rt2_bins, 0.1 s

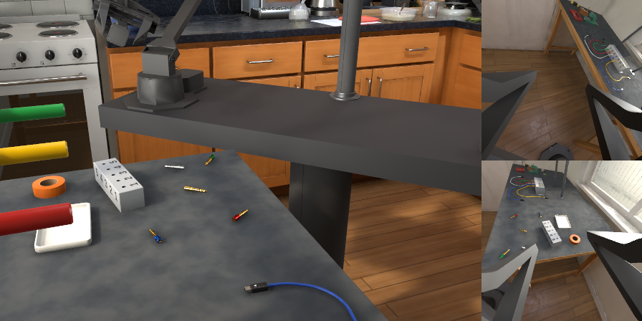R 310 -394 261, 83 37 -42, 54 -74 41, 66. L 302 558 236, 83 9 -54, 24 -95 21, 66. Camera 1178 315 433, -83 -39 -40, -43 90 0

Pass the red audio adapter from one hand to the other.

0 130 130 127 125 130 133 19 134 121 132 133 130 115 15
